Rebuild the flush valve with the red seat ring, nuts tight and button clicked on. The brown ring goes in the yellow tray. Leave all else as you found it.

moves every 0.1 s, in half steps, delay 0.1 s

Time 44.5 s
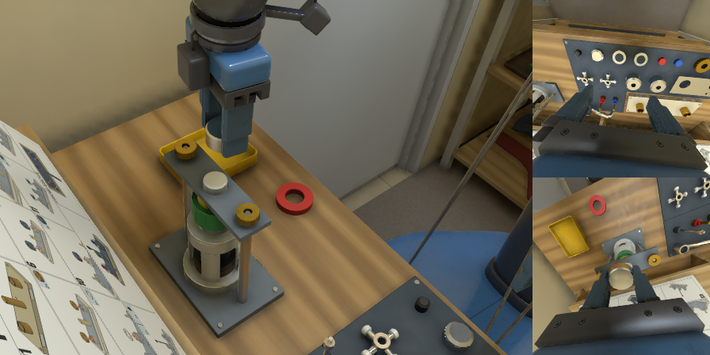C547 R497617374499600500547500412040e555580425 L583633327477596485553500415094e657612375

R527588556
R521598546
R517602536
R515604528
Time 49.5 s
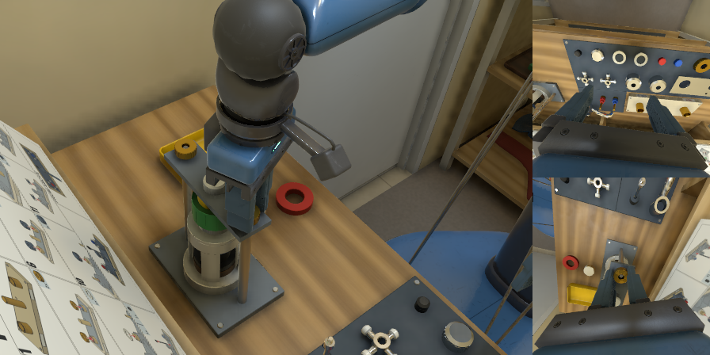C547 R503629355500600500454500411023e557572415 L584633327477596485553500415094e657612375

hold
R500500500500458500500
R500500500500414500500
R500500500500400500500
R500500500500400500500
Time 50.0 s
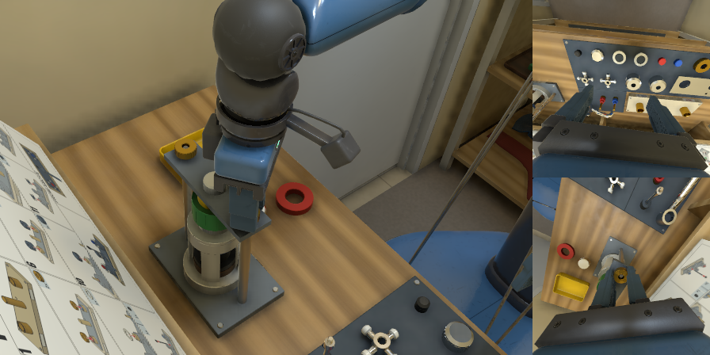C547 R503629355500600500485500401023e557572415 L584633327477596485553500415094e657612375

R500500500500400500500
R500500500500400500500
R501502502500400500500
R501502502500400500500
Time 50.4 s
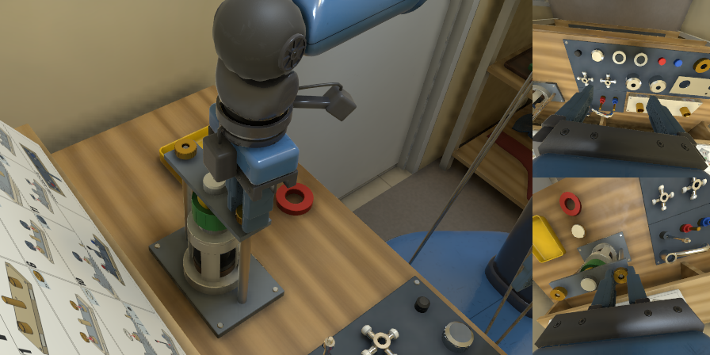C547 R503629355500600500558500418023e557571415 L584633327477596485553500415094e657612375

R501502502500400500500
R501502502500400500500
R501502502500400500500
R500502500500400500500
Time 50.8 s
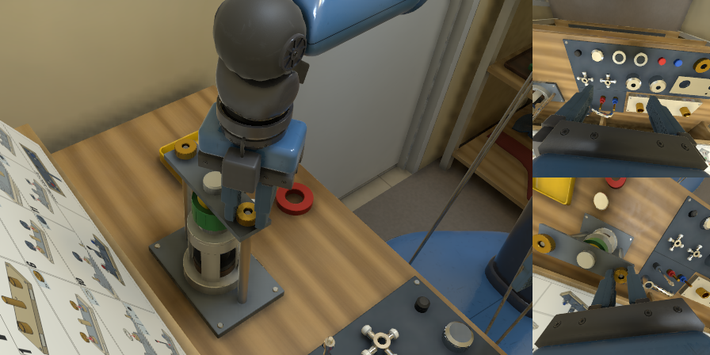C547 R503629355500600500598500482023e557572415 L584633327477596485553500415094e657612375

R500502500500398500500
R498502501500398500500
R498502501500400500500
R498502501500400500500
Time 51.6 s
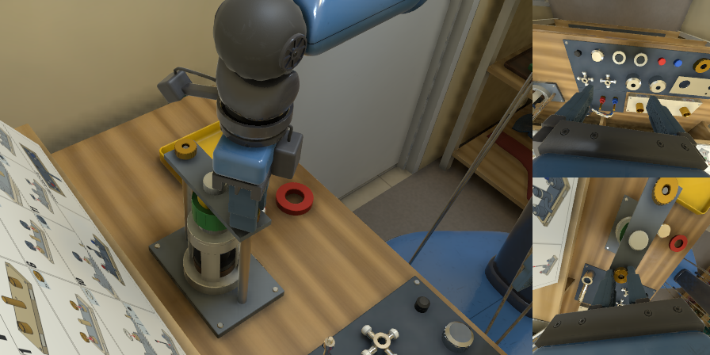C547 R503629355500600500521500598023e557571415 L584633327477596485553500415094e657612375

R500502500500400500500
R500502500500406500510
R498502501500442500500
hold
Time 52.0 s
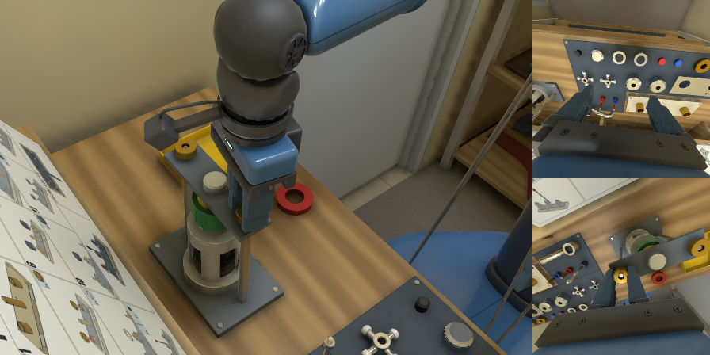C547 R503629355500600500448500586023e557571415 L584633327477596485553500415094e657612375

R500502500500498500500
R502500499500508500500
R502500499500546500500
R500500500500588500500
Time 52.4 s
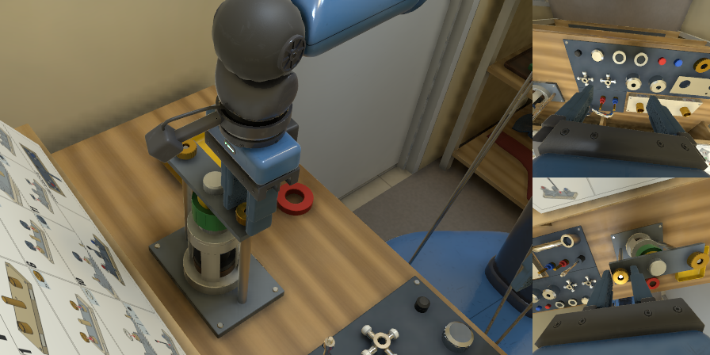C547 R503629356500600500443500582033e557571415 L583633327477596485553500415094e657612375

R500500500500606500500
R500500500500608500500
R501500502500608500500
R501500502500608500500
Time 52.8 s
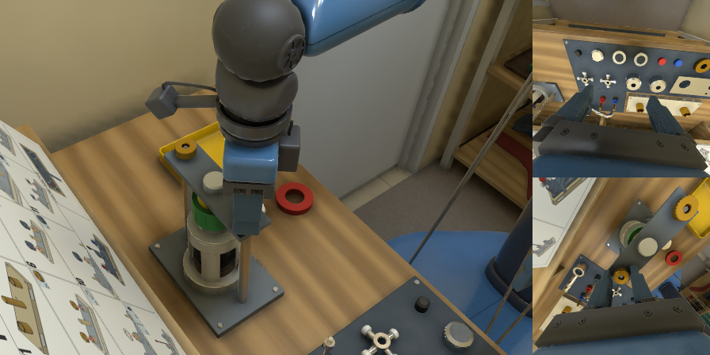C547 R503629355500600500514500599033e556571415 L584633327477596485553500415094e657612375

R500500500500608500500
R500500500500610500500
R500500500500610500500
R500502500500608500500
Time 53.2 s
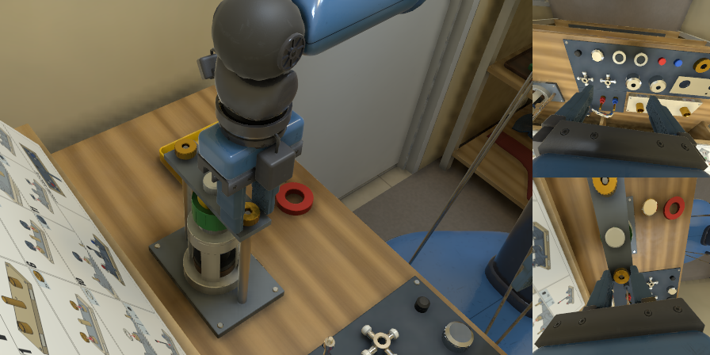C547 R503629355500600500583500556033e557571415 L584633327477596485553500415094e657612375

R500502500500608500500
R501500502500608500500
R501500502500608500500
R500500500500610500500
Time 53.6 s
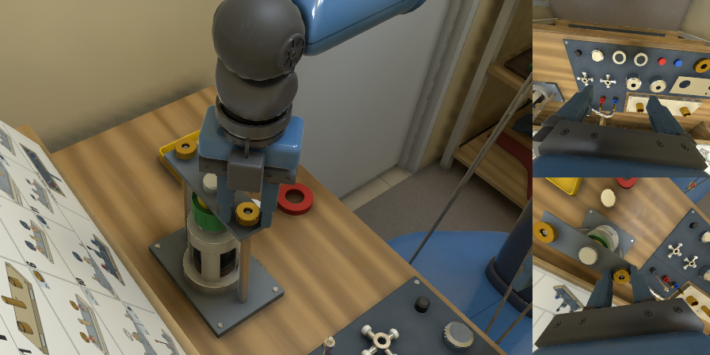C547 R503629356500600500597500476033e557572415 L584633327477596485553500415094e657612375

R500500500500610500500
R502500499500608500500
R502502499500608500500
R500502500500608500500
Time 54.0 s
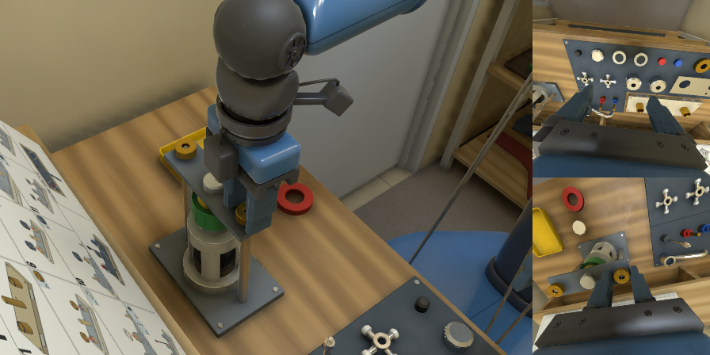C547 R503629355500600500547500412033e557572415 L584633327477596485553500415094e657612375

R500500500500608500500
R500500500500610500500
R501500502500610500500
R501500502500608500500
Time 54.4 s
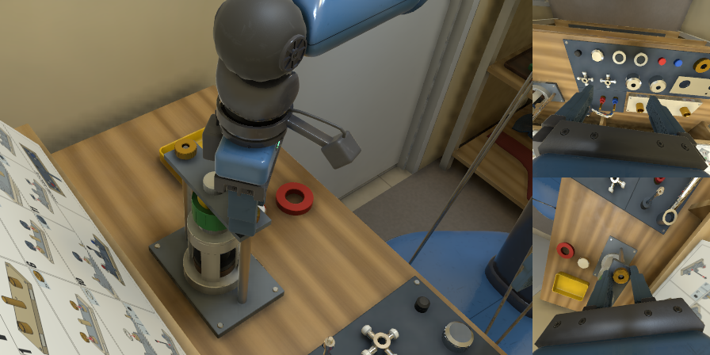C547 R503629355500600500466500406033e557571415 L584633327477596485553500415094e657612375

R500500500500608500500
R500500500500608500500
R500500500500608500500
R500502500500608500500
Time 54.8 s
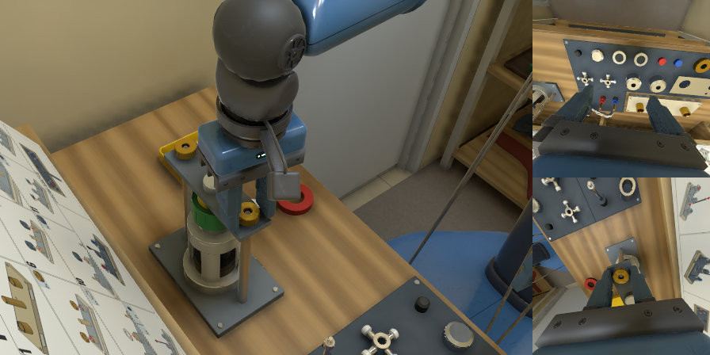C547 R503629355500600500407500462033e557571415 L584633327477596485553500415094e657612375

R500500500498608501500
R500500500500602500500
R501502502500564500500
hold
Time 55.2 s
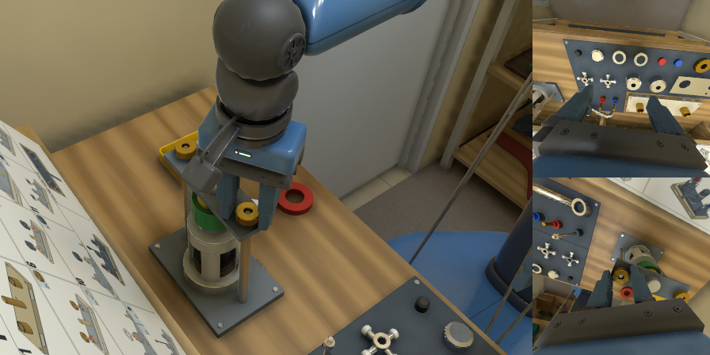C547 R503629355500600500409500542033e556571415 L584633327477596485553500415094e657612375

hold
R500500500500500500481
hold
hold
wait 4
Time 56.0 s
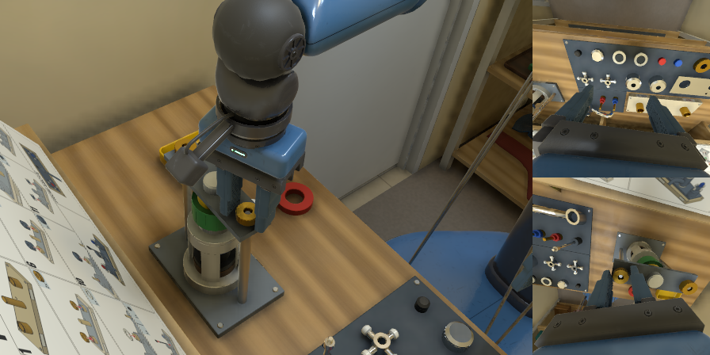C547 R503629356500600500413500550033e557572415 L584633327477596485553500415094e657612375

hold
hold
hold
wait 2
R500500500500454500500
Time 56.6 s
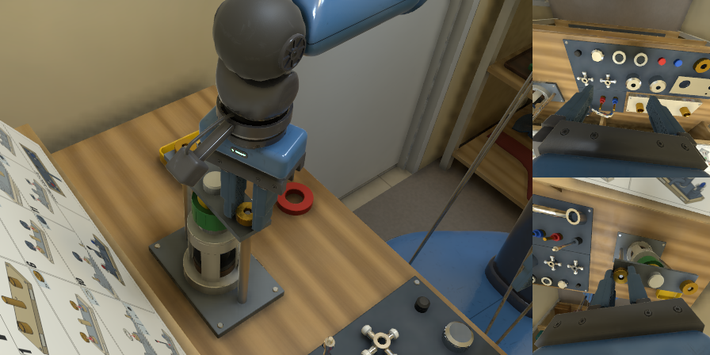C547 R503629355500600500413500550025e557572415 L584633327477596485553500415094e657612375

R500500500501406502500
R500500500501392502500
R500500500500392500500
R500500500500392500500
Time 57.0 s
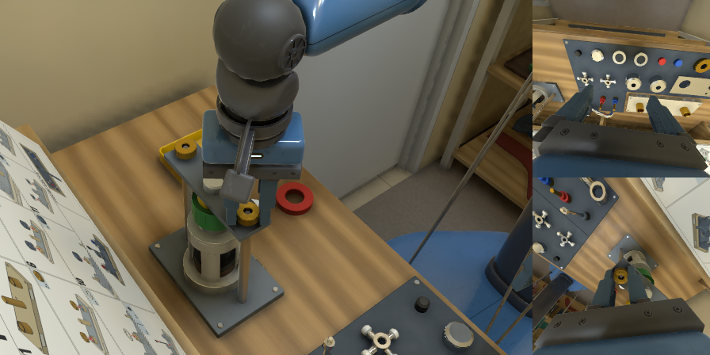C547 R503629355500600500401500486025e557572415 L584633327477596485553500415094e657612375

R500500500500392500500
R500500500500390500500
R500500500500390500500
R500500500500392500500
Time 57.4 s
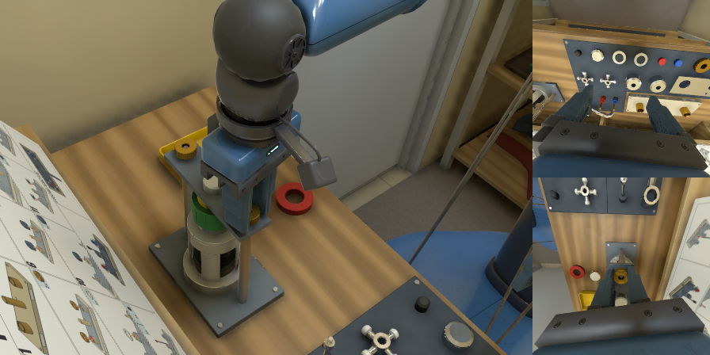C547 R503629355500600500444500417025e557571415 L584633327477596485553500415094e657612375

R500500500500392500500
R500500500500392500500
R500500500500390500500
R501500502500390500500
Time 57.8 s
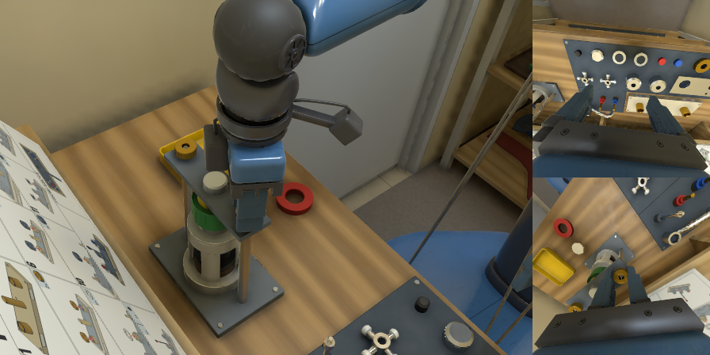C547 R503629355500600500524500403025e557571415 L584633327477596485553500415094e657612375

R501500502500392500500
R501500502500392500500
R501500502500392500500
R501500502500390500500
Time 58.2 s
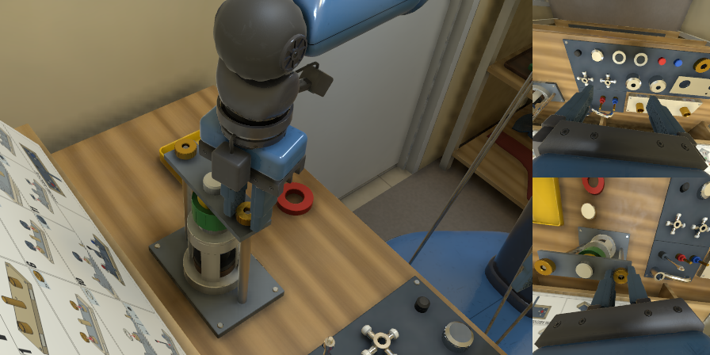C547 R503629355500600500588500453025e557572415 L584633327477596485553500415094e657612375

R501502502500390500500
R501502502500392500500
R501502502500392500500
R499502503500390500500
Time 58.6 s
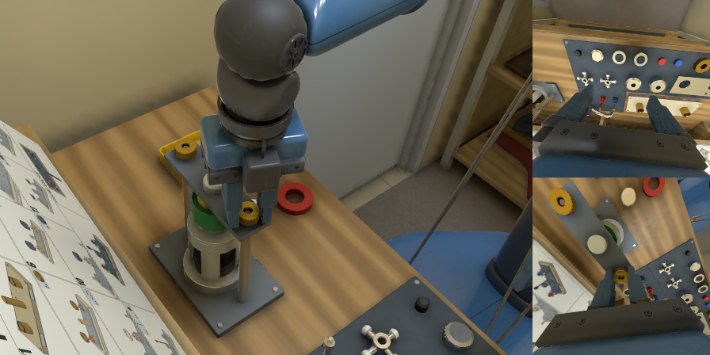C547 R503629355500600500594500534025e557572415 L584633327477596485553500415094e657612375

R498502501500390500500
R498502501500392500500
R498502501500392500500
R498502501500392500500
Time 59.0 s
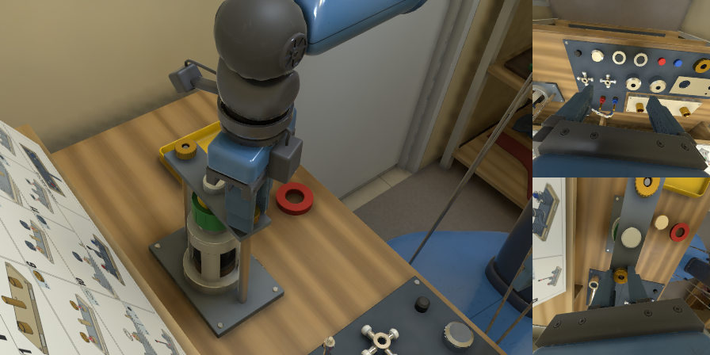C547 R504629355500600500537500593025e557572415 L584633327477596485553500415094e657612375

R498502501500392500500
R498502501500390500500
R498502501500398500510
R498502501500438500508
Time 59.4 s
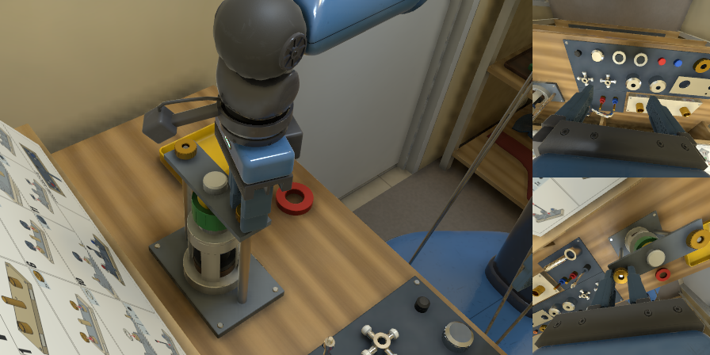C547 R504629355500600500457500590025e557572415 L584633327477596485553500415094e657612375

hold
hold
R498502501500500500500
hold
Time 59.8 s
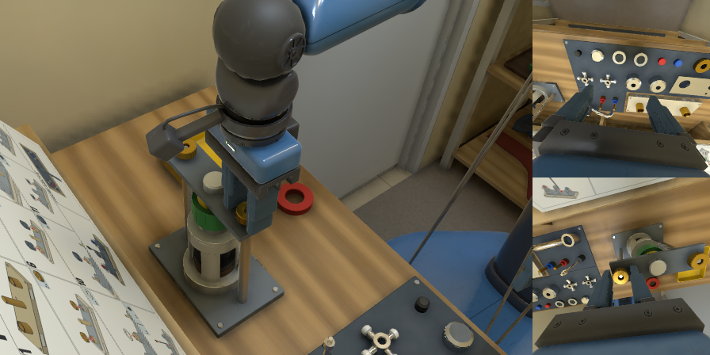C547 R503629356500600500441500581033e557572415 L584633327477596485553500415094e657612375

R502500499500508500500
R502500499500546500500
R502500499500588500500
R500500500500606500500
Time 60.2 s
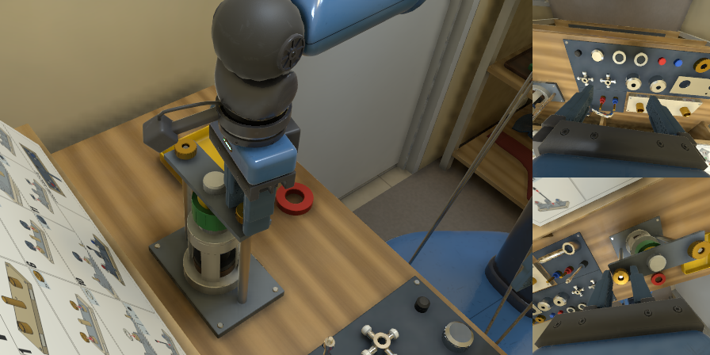C547 R503629355500600500463500593033e556571415 L584633327477596485553500415094e657612375

R501500502500608500500
R501500502500608500500
R500500500500608500500
R500500500500610500500
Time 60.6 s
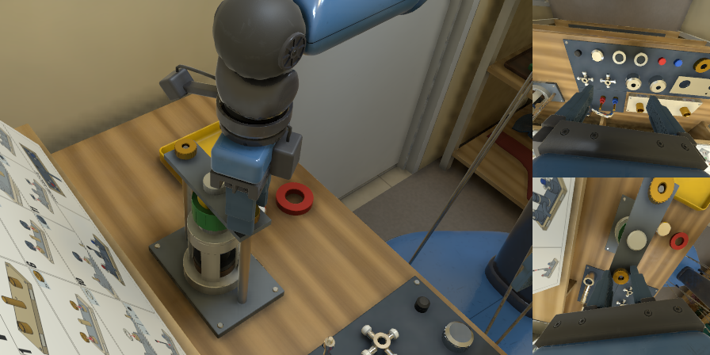C547 R503629356500600500544500590033e557572415 L584633327477596485553500415094e657612375

R500500500500610500500
R500502500502608499500
R500502500502608499500
R500500500500608500500
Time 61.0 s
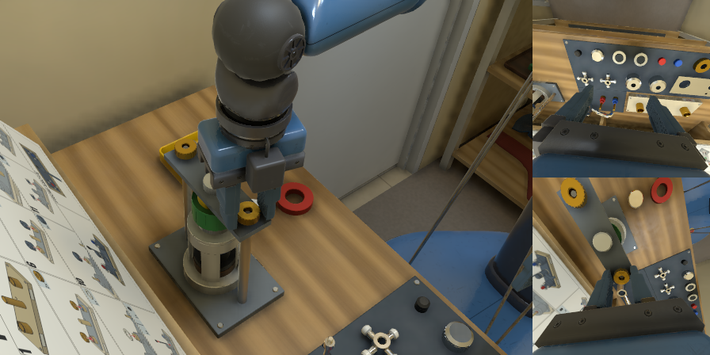C547 R503629355500600500596500528033e557571415 L584633327477596485553500415094e657612375

R503500501500610500500
R501500502500610500500
R500500500500608500500
R500500500500608500500
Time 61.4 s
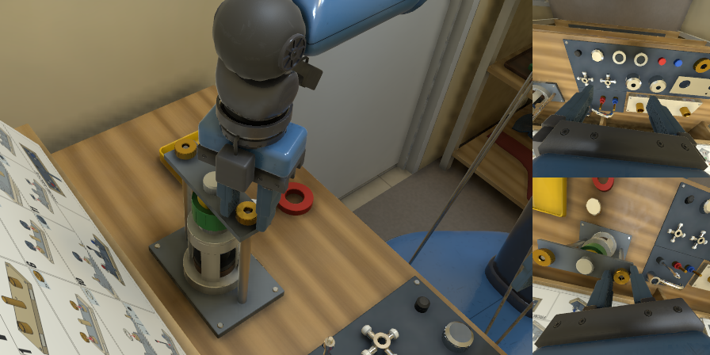C547 R503629356500600500585500447033e557572415 L584633327477596485553500415094e657612375

R500500500500608500500
R500502500500610500500
R500502500500610500500
R500500500500608500500
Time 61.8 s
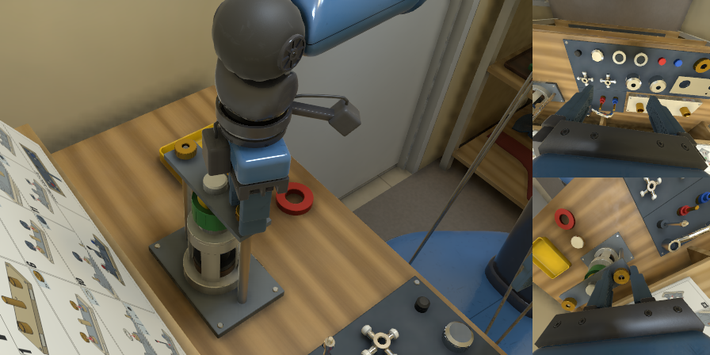C547 R503629355500600500517500401033e557571415 L584633327477596485553500415094e657612375

R500500500500608500500
R501500502500608500500
R501500502500608500500
R500500500500608500500
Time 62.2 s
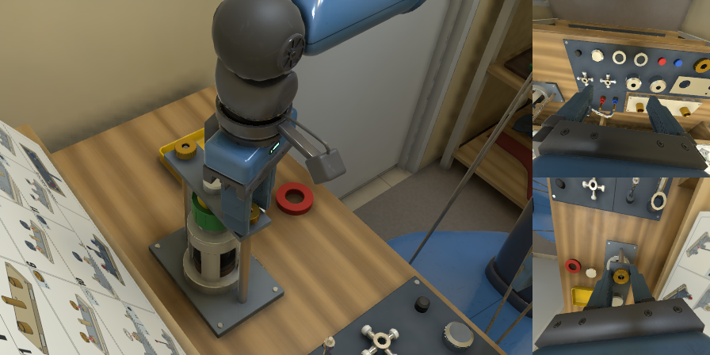C547 R503629356500600500439500421033e557571415 L584633327477596485553500415094e657612375

R500500500500610500500
R500500500500610500500
R500502500501608502500
R500502500501608502500
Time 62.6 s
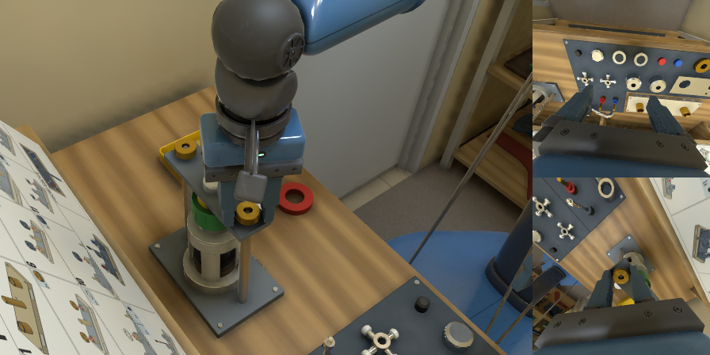C547 R503629356500600500400500493033e556571415 L584633327477596485553500415094e657612375

R502500499500600500500
R503500501500562500500
R501500502500522500500
hold
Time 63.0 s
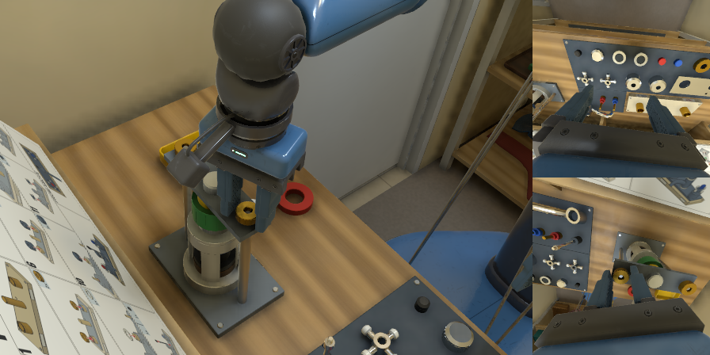C547 R503629356500600500413500550033e557571415 L584633327477596485553500415094e657612375

R500500500500500500481
hold
hold
hold
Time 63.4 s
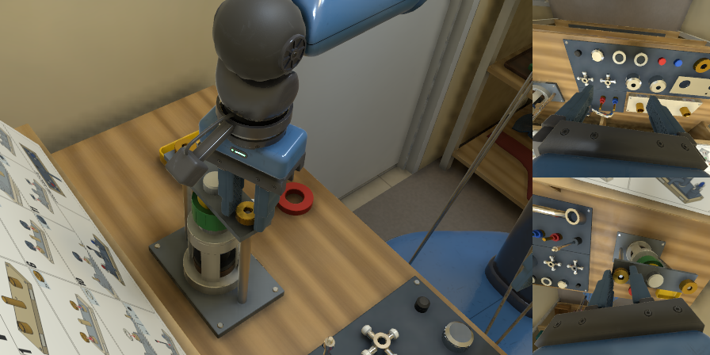C547 R503629355500600500414500550025e557571415 L584633327477596485553500415094e657612375

hold
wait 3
R500500500500452500500
R500500500500406500500
R500500500500392500500
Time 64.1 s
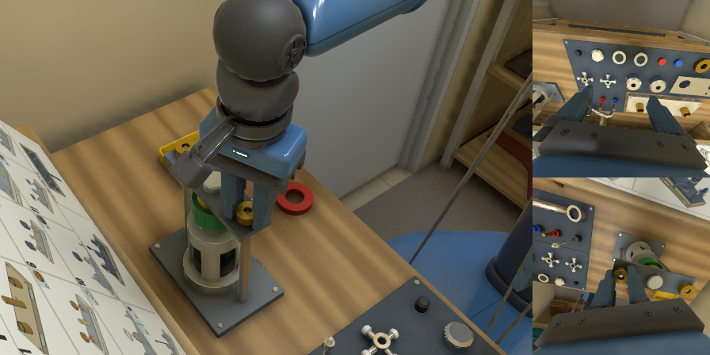C547 R503629355500600500407500536024e557571415 L584633327477596485553500415094e657612375

R500500500500392500500
R500500500500392500500
R500500500500392500500
R500500500500390500500
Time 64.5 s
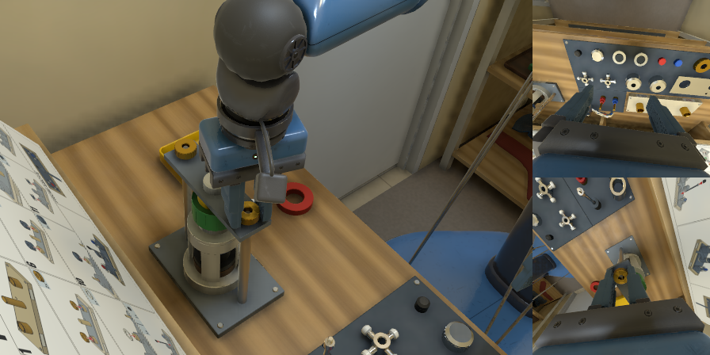C547 R503629355500600500410500456024e557572415 L584633327477596485553500415094e657612375

R500502500500390500500
R500502500500392500500
R500502500500392500500
R500502500500392500500
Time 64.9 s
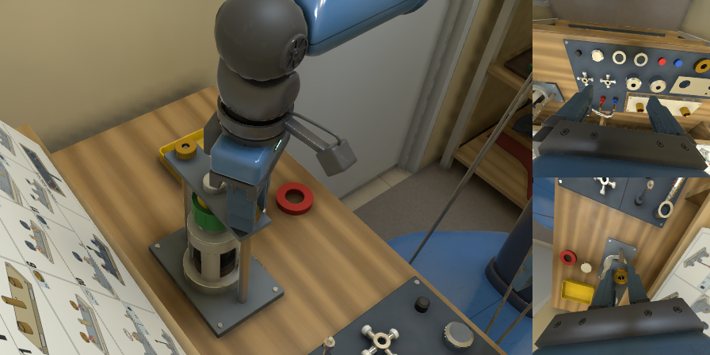C547 R503629355499600500473500404024e557572415 L584633327477596485553500415094e657612375

R501502502500392500500
R501502502500390500500
R501502502502390499500
R501502502502392499500
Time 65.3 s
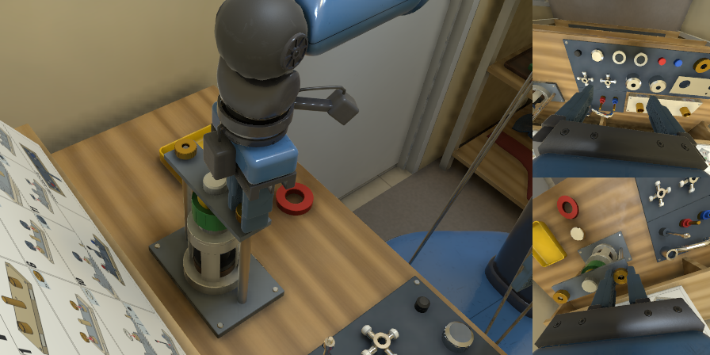C547 R503629355499600500553500415024e557572415 L584633327477596485553500415094e657612375

R501502502500392500500
R501502502500390500500
R501502502500390500500
R501502502500392500500
